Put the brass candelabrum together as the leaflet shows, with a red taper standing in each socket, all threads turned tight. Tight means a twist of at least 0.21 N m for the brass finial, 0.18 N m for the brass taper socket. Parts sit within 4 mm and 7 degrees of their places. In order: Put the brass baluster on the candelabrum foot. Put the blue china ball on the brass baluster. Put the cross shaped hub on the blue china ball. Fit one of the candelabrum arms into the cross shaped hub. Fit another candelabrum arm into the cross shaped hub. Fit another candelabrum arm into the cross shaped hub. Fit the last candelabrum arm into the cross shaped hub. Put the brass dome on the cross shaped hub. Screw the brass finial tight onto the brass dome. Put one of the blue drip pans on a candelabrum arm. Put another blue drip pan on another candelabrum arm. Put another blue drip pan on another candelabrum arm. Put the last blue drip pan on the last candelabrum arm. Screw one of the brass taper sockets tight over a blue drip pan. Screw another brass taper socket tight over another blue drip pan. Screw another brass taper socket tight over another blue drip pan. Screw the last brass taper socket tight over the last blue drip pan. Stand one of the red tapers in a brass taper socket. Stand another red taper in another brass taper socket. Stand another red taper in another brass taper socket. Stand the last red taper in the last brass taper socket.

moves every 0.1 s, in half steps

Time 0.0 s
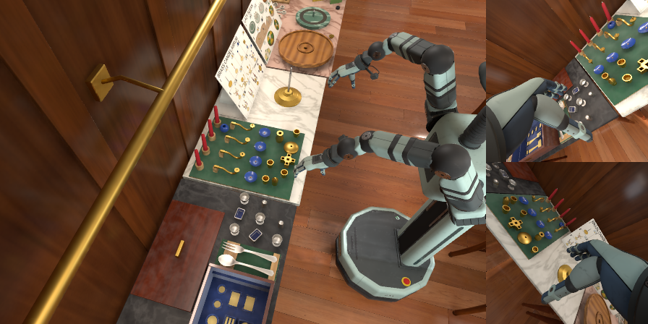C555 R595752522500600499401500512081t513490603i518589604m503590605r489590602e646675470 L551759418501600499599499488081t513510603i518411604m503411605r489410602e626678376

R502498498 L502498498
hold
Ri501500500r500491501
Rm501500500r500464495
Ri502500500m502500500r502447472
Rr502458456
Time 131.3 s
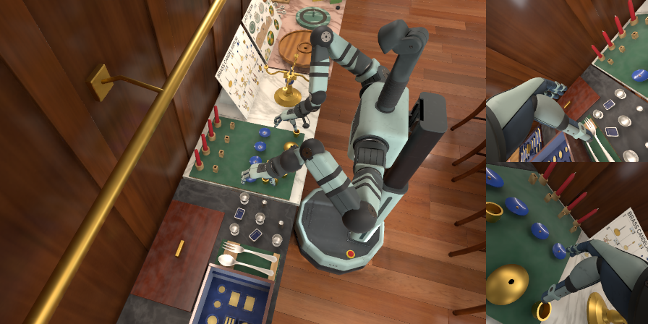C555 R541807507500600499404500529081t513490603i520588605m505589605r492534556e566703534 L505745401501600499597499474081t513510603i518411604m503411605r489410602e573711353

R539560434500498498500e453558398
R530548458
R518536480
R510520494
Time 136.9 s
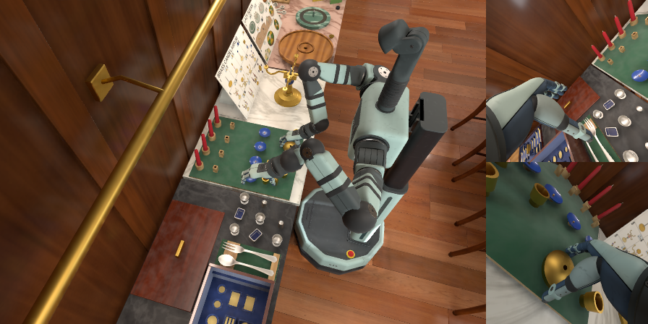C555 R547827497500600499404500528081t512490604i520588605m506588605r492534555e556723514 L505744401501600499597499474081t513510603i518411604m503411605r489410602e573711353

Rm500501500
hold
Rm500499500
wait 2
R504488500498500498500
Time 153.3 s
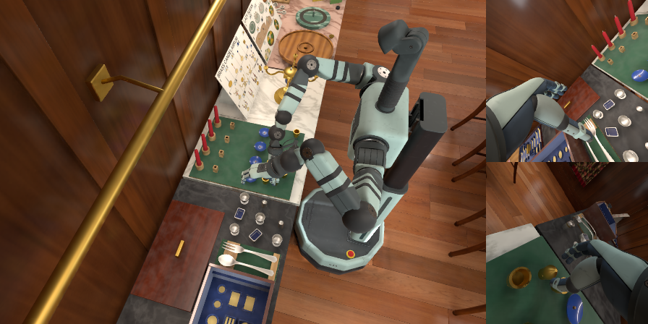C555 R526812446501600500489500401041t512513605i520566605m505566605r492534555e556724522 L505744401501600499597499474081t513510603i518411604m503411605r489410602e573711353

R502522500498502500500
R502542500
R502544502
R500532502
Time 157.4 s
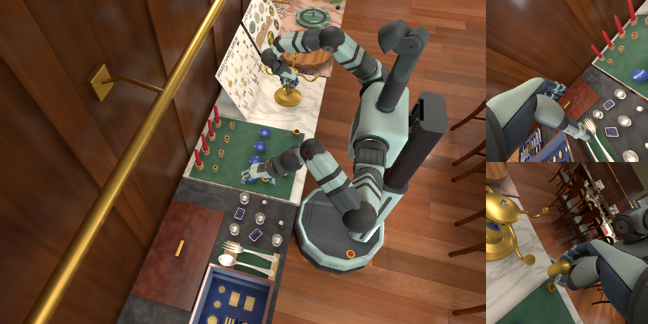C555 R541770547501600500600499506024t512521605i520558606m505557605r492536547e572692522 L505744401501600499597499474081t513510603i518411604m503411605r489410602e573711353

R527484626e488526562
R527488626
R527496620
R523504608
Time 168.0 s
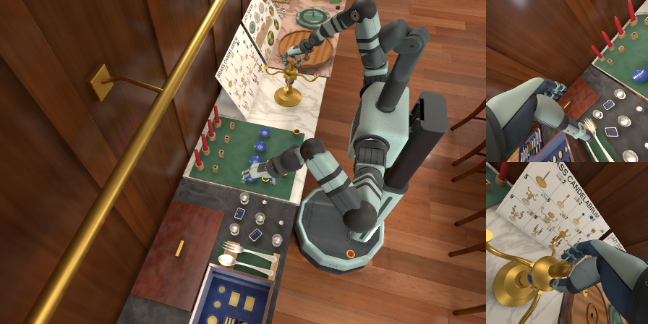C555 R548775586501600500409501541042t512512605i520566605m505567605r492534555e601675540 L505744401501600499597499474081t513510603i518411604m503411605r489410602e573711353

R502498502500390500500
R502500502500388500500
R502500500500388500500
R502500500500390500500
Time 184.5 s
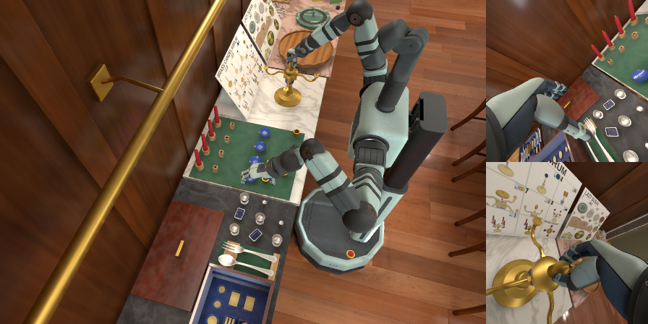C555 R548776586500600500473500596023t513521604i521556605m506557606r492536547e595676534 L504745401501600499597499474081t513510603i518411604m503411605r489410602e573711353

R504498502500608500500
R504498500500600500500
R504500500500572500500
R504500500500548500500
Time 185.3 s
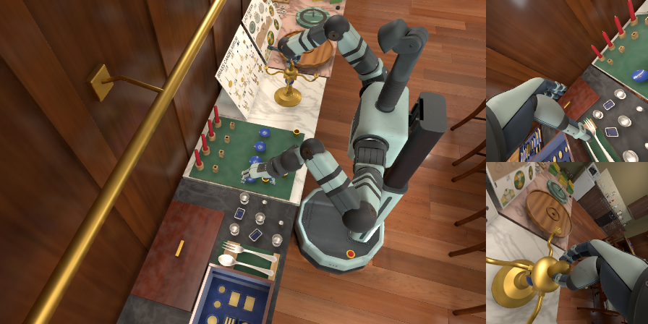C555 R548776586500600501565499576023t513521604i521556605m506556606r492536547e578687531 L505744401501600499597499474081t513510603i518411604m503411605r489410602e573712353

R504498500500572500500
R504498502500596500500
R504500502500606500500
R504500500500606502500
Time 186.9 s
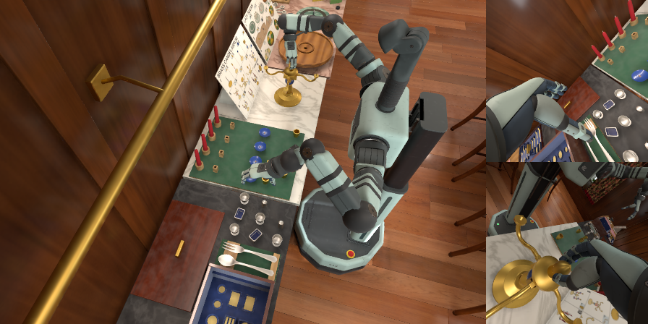C555 R548776586502600501506500400023t513521604i521556605m506557606r492536547e584710569 L505744401501600499597499474081t513510603i518411604m503411605r489410602e573711353

R502500500500500500500
hold
hold
hold
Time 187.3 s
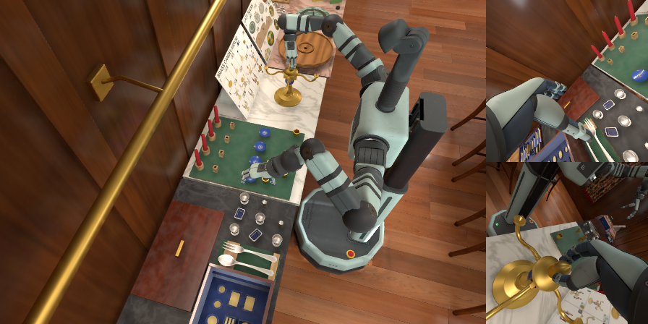C555 R548776586502600500505500400023t513521604i521556605m506557606r492536547e584710569 L505744401501600499597499474081t513510603i518411604m503411605r489410602e573711353

R504498500500494502500t502517495i498491497m499490496
R504498502t500506499i499497499m500497499
R502498502502494502500t500499500i500501500m501500500
Rm501500500
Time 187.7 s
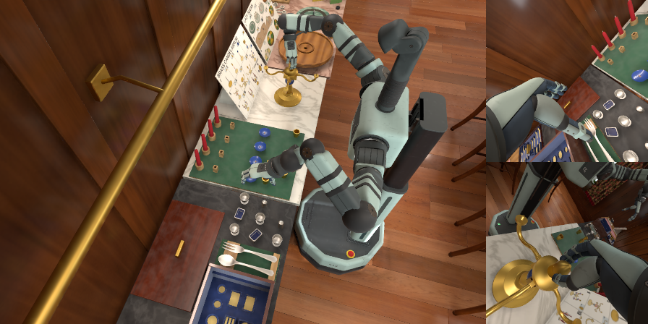C555 R548776586501600501508501400026t513520605i521558605m506559606r492536547e584710569 L505744401501600499597499474081t513510603i518411604m503411605r489410602e573711353

R504500500t500499500m500500499
R504500500t500499500i500500499
R504500500500494500500t500497500i500502500m500502500
R504500500500482500500t500494500i500506500m500506500r500499502
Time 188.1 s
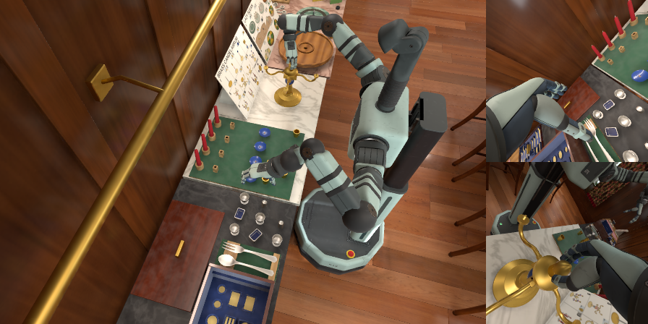C555 R548776587501600501512501401030t513518605i521560605m506561606r492536547e584709568 L505744401501600499597499474081t513510603i518411604m503411605r489410602e573711353

R502500500500446500500t500493500i499509500m499509499r500499504
R502498498500410502500i499506500m499506499r500498505
R502496496500396500500t500498500i499502500m499502500r500499505
R500498496500392500500r500499504
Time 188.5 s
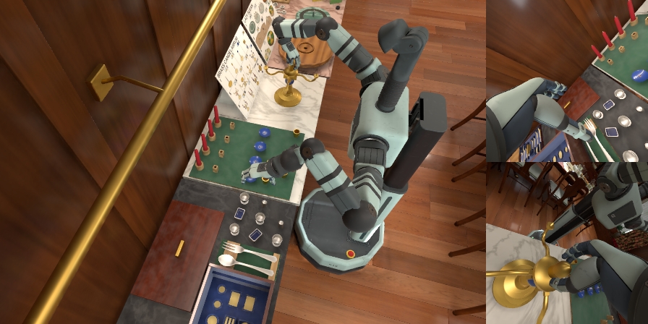C555 R548776587501600500570500429042t513512605i520567605m505567605r492534553e576706557 L505744401501600499597499474081t513510603i518411604m503411605r489410602e573711353

R502500498500392502500m500499500
R502498500500392502500
R502498502500392500500
R502498500500392500500
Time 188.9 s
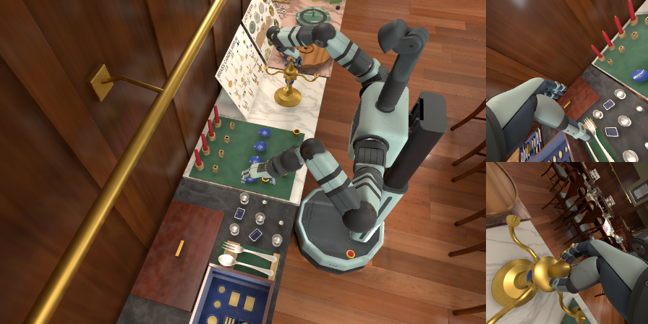C555 R548776587501600500600499504042t513512605i520566605m505567605r492533555e570700539 L505744401501600499597499474081t513510603i518411604m503411605r489410602e573711353

R502498500500392500500
R502498500502392500500
R504498500502392502500
R504500502500392502500
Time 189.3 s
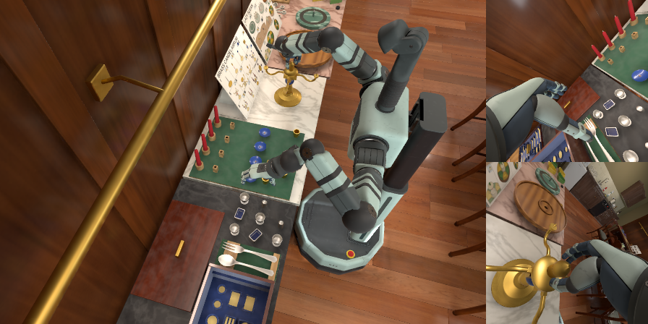C555 R548776586500600500565500576042t513512605i520566605m505566605r492533555e572692520 L505745401501600499597499474081t513510603i518411604m503411605r489410602e573711353

R502500502500392500500e542456480
R500500502500392500500
R502498504500392500500
R502500504500392500500
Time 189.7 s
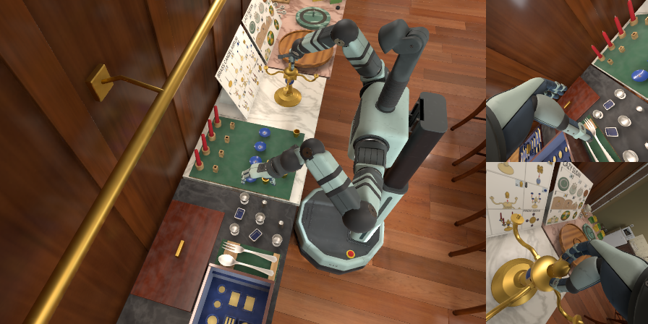C555 R548776586501600499489501599042t513512605i520566605m505566605r492533555e582682517 L505744401501600499597499474081t513510603i518411604m503411605r489410602e573711353

R502500502500392502500
R502498502500392502500e555472572
R502498504500392500500
R502500504500390500500
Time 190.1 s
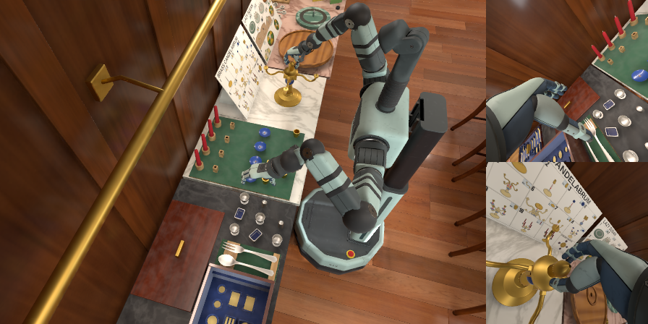C555 R548776586501600500420501560042t513512605i520566605m505566605r492533555e594676532 L505744401501600500597499474081t513510603i518411604m503411605r489410602e573711353

R502500502500390502500
R502500502500390502500
R502500502500390500500
R502500502500390498500
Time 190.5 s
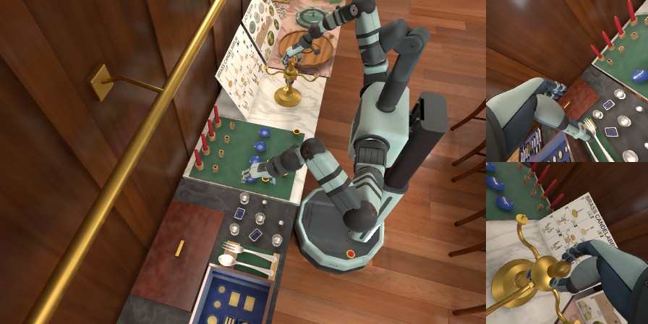C555 R548776586500600500402500482042t513512605i520566605m505566605r492533555e604680554 L505744401501600499597499474081t513510603i518411604m503411605r489410602e573711353

R502500502500392500500
R502500500498392500500
R504500500500392500500
R504500500500392500500
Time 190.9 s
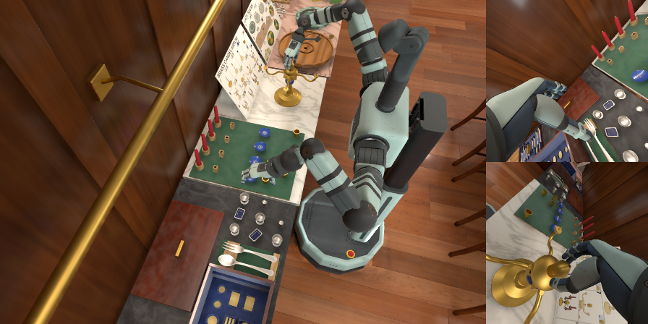C555 R548776586500600501447500415042t513512605i520566605m505566605r492533555e601693568 L505744401501600499597499474081t513510603i518411604m503411605r489410602e573711353

R504500498500392500500
R504498500500396498500
R504498502500412498500r500500501e484568532
R504498502500432500500
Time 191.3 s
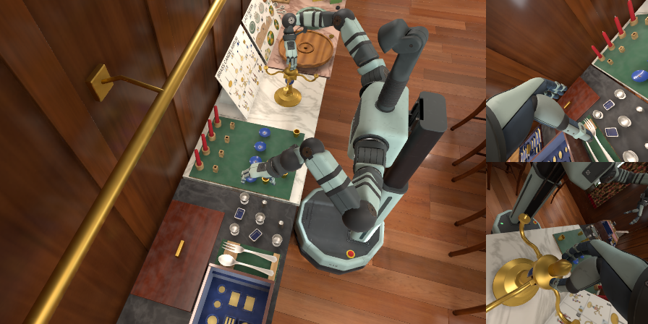C555 R548776586500600500517500401042t513512605i520566605m505566605r492533555e597710578 L505744401501600499597499474081t513510603i518411604m503411605r489410602e573711353

R504498496500462500500
R504498496
hold
R502498500500500500500
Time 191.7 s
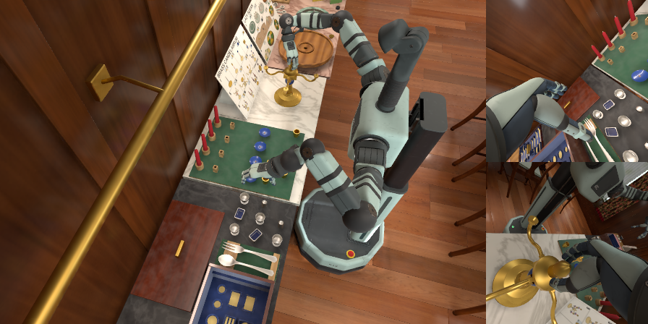C555 R548776586500600500528500404042t513512605i520566605m505566605r492533556e596712578 L505744401501600499597499474081t513510603i518411604m503411605r489410602e573711353

R502500500
Rt500502500i500498500m500499500
R502500496500502498500t500505500i500495500m500495500
R502498494
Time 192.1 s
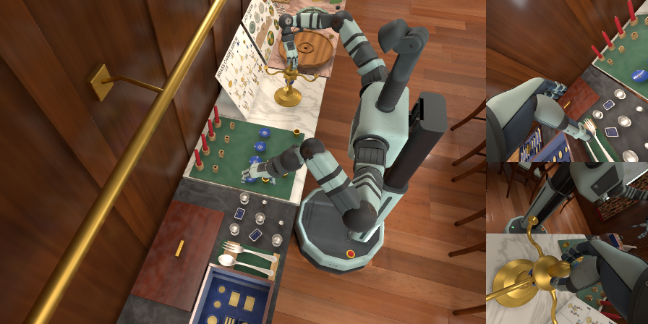C555 R548776586501600500527500404036t513515605i520563605m505564605r492533556e596712578 L505744401501600499597499474081t513510603i518411604m503411605r489410602e573711353

Rt500505500i500495500m500495500
R502498498t500504500i500495500m500495500
Rt500504500i500495500m500495500
Rt499504500i500495500m500495500
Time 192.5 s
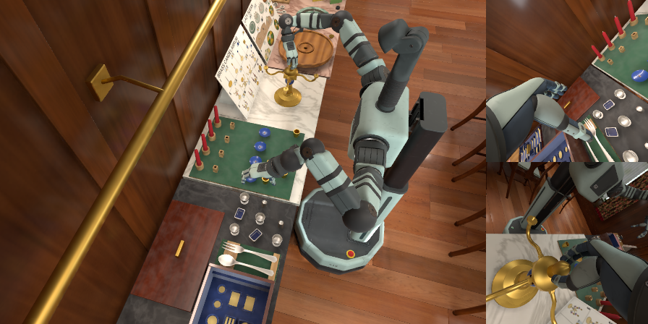C555 R548776586501600500527500404027t513519605i520558605m505558605r492533556e595712578 L505744401501600499597499474081t513510603i518411604m503411605r489410602e573711353

Rt499499500i501500500m500498500
R502500498500506500500t501511497i499495498m500496498r500501499
R502500500500526500500t502523493i498490497m500491496r500500497
R502500500500552500500t503531487i498485495m500487494
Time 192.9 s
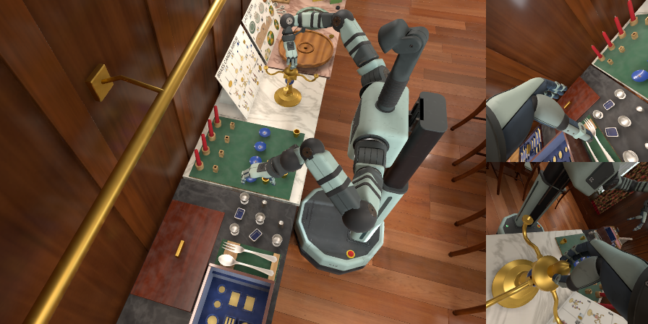C555 R548776586501600500513500401023t513521604i520557605m505557605r492534554e596711578 L505744401501600499597499474081t513510603i518411604m503411605r489410602e573711353

R502500496500578500500t503529489r500500498
R502498496500596500500i498484495m499486494r500500498
R502498496500606500500t504529488m499486495r500500498
R502498498502608500500t505530488i498486496m499487495r500500498
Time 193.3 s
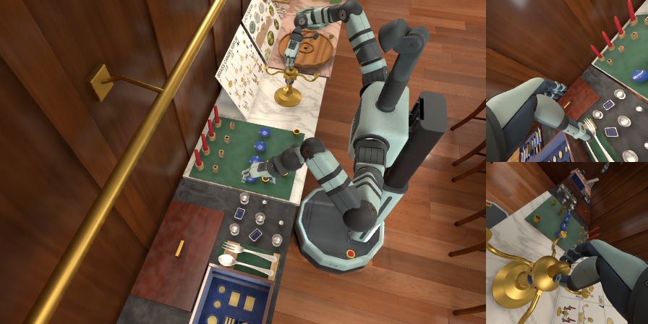C555 R548776586501600499443500418022t512521604i520556605m505556604r492534551e600697571 L505744401501600499597499474081t513510603i518411604m503411605r489410602e573711353

R502500498502608500500
R500500498500608500500r500500498
R500500498500606500500
R502500498502606500500
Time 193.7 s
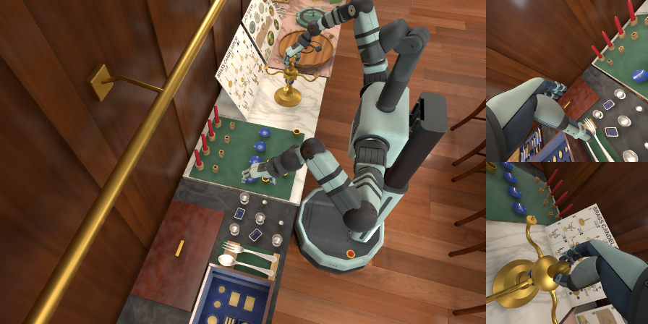C555 R548776586500600499401500485022t511521604i521556605m505556605r492534549e604683558 L505744401501600499597499474081t513510603i518411604m503411605r489410602e573711353

R502500498502606500500t506530488i497486495r500501498
R502500498500602500500
R502500498500576500500
R502500498500550500500
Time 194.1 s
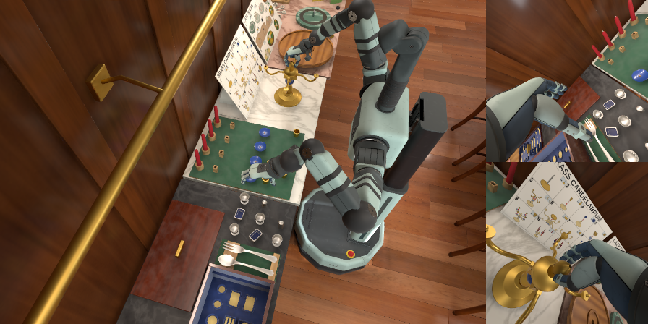C555 R548776586500600500412500548022t511522604i520556605m505556605r492535548e599676541 L504745401501600499597499474081t513510603i518411604m503411605r489410602e573711353

R502500500500538500500t507529488i498485495r499501499
R502500500500534500500
R502500500500534500500
R502500498500538500500
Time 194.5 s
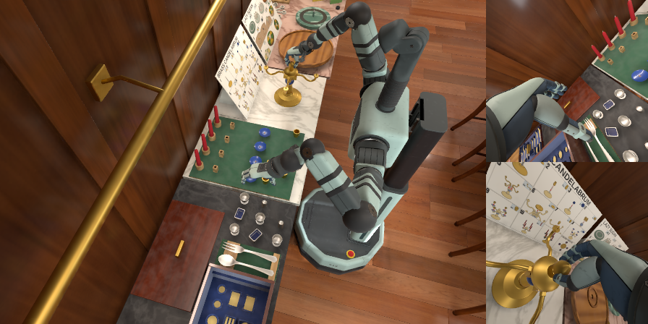C555 R548776586499600500428500570022t512522604i521556605m505556605r491536547e595676533 L505744401501600499597499474081t513510603i518411604m503411605r489410602e573711353

R502500498500562498500
R502500498498590498500
R500500498500606500500
R500500500502606500500t507529488m500486494r500501500e458530472
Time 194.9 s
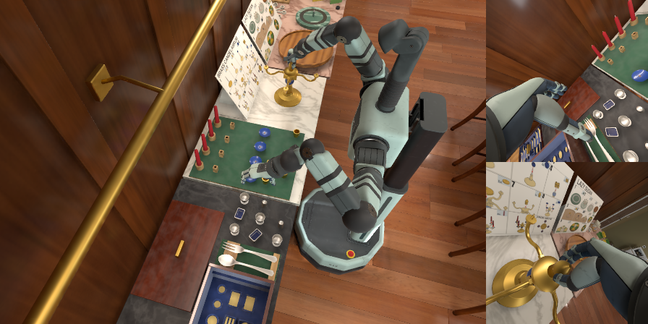C555 R548776586500600500487500599022t512522604i521556605m505557605r491536547e585680518 L505745401501600499597499474081t513510603i518411604m503411605r489410602e573711353

R502500500500582500500
R502500500500554502500
R502500500500540500500
R500500500500536500500
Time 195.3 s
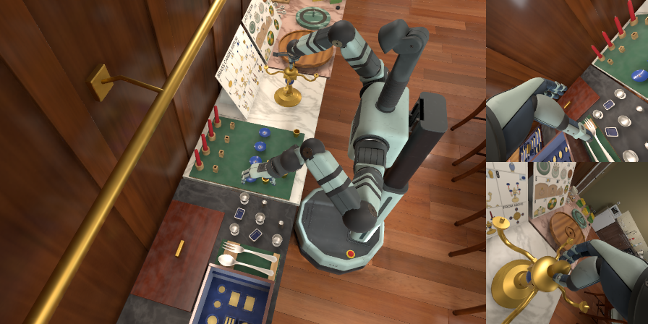C555 R548777586500600501528499596022t512522604i521556605m506557605r491537547e580684518 L505744401501600499597499474081t513510603i518411604m503411605r489410602e573711353

R500500500498534500500
R500500500498536500500
R502500500500546500500
R502500500500554500500t508529488i497484494
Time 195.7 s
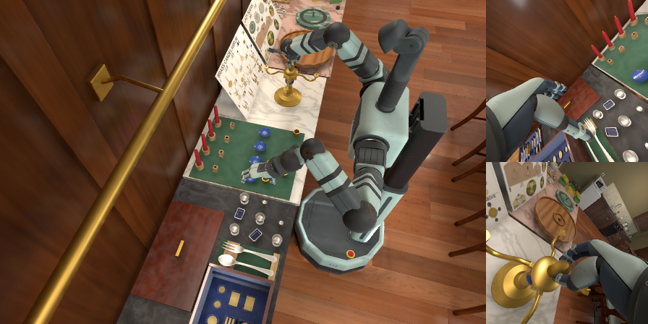C555 R548777586500600501557499582022t513522604i521556605m506557605r491537547e576687520 L505744401501600499597499474081t513510603i518411604m503411605r489410602e573711353

R500500500500540500500
hold
hold
R502498500498498502500t505524492i497487496m499489496
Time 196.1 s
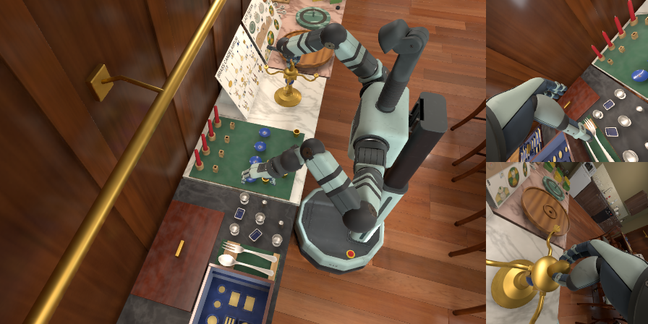C555 R548777586501600501566499575022t514522604i521556605m506557605r491537547e574690523 L505744401501600499597499474081t513510603i518411604m503411605r489410602e573711353

R502500500498496502500t502510498i499495499m500496499
Rt499500500i501500500m501500500
Rt500499500i501500500m500501500
Ri500501500
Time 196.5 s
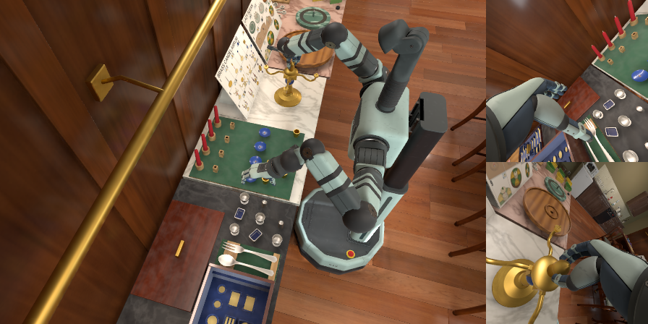C555 R548777586500600500565500576026t513520604i522558605m506559605r491537547e575689523 L505744401501600499597499474081t513510603i518411604m503411605r489410602e573711353

R500500502t500499500m500501500
Rt500498500i499502500m500502500
Rt500494500i499506500m500506500r500499502
R502500502500496500500t500493500i499508500m500509500r500499504
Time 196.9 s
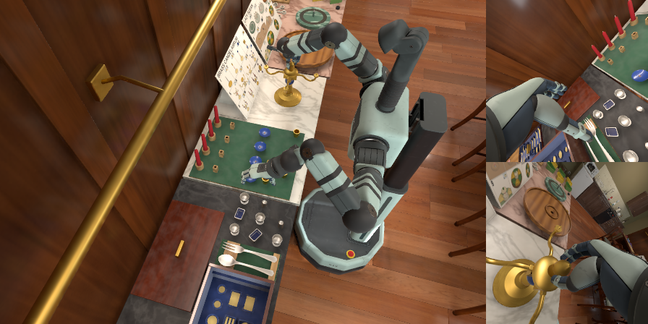C555 R548777586500600500565500576034t513516604i521563606m506563605r491536548e575689523 L505745401501600499597499474081t513510603i518411604m503411605r489410602e573711353

R504498502500490500500i499505500m500507500r500499504
R504498502500472500500t499497500m500502500r500499505
R504498502498460500500
R504498500498472500500r501499504
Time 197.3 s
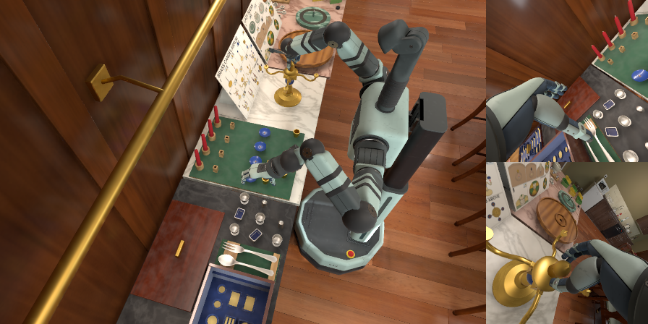C555 R548776586500600500548500588042t513512605i520566605m506567605r491535553e577687521 L505744401501600499597499474081t513510603i518411604m503411605r489410602e573711353

Rm500499500
R500502502500498500500
hold
R502500502t500502500i500498500m500498500
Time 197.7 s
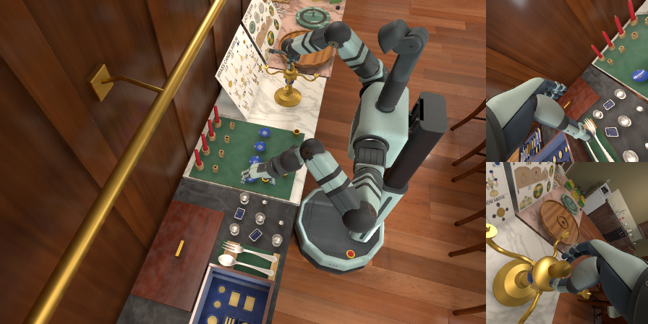C555 R548777586500600499546500589042t513512605i520566605m506566605r492534555e577686521 L504745401501600499597499474081t513510603i518411604m503411605r489410602e573711353

R504498502t500505500i500495500m500495500
R506500504502502502500t500505500i500495500m500495500
Rt500505500i500494500m500495500
R502500502500502500500t500504500i500494500m500495500
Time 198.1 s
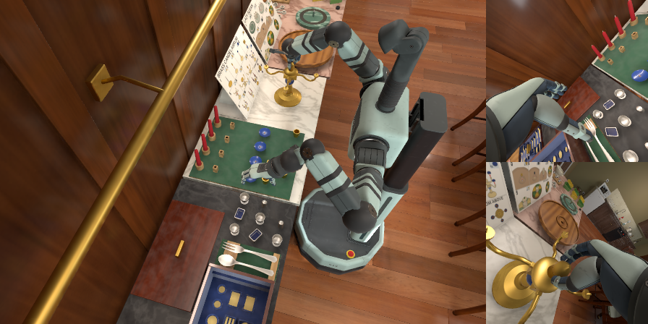C555 R548777586500600500546500589030t513517605i520560606m506560605r492534555e577686521 L505744401501600499597499474081t513510603i518411604m503411605r489410602e573711353

Rt500504500i500494500m500495500
Rt500504500i500494500m500495500
Rt500501500i500498500m500499500
Rt501514497i499493498m499494498r500500499
R502500500500508500500t503527490i498487495m499488494r500500497
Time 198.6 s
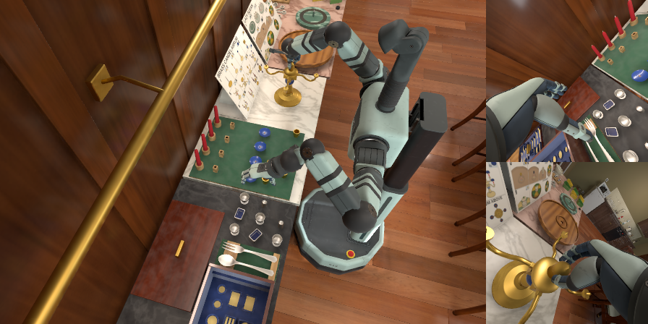C555 R548776586500600500547500588025t513519605i520556606m505557606r492534555e577687521 L505744401501600499597499474081t513510603i518411604m503411605r489410602e573711353

R502500500500518500500t504534485i497483493m499484492
R504500500500526500500t504532486
R504500502500534500500t505533485i497481493m500482492r500500498
R504500502500538500500t505532486r500500498
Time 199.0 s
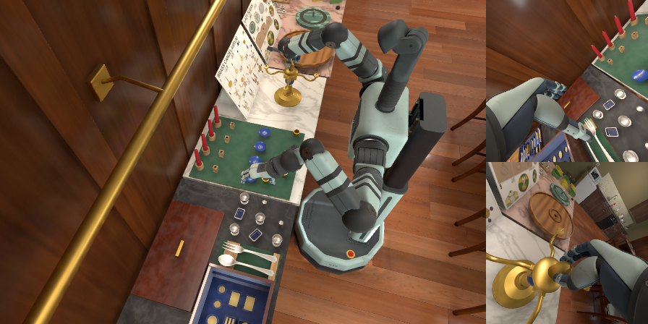C555 R548777586500600501562499578022t512522604i519556605m505557605r492534552e575689523 L505745401501600499597499474081t513510603i518411604m503411605r489410602e573711353

R504498500500538500500r500500498
R504500500500538500500
R504500500500538500500t506533485r500500498
R504500500500536500500
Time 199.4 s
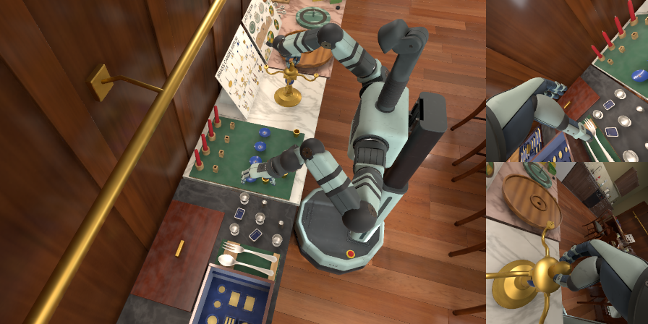C555 R548777587501600501582499557022t511521604i520555605m507557605r492534550e572693527 L505744401501600499597499474081t513510603i518411604m503411605r489410602e573712353

R504500500500536500500
R502500500500538500500r500501498
R502500500500538500500
R502500500500538502500
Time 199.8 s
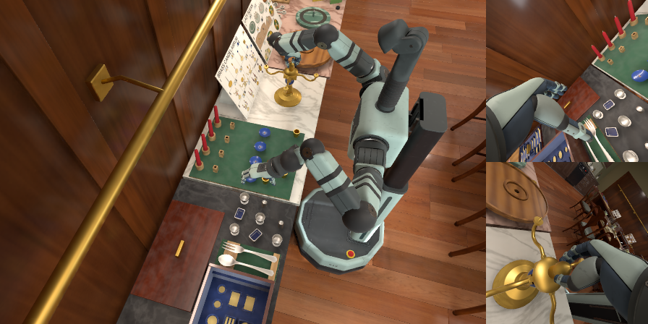C555 R548777587501600501595499532022t509522604i520555605m507557605r492535548e570697532 L505744401501600499597499474081t513510603i518411604m503411605r489410602e573712353

R502500500500538502500t510533485r499501499
R502500498500538500500
R502500498500538500500
R502500498498538500500
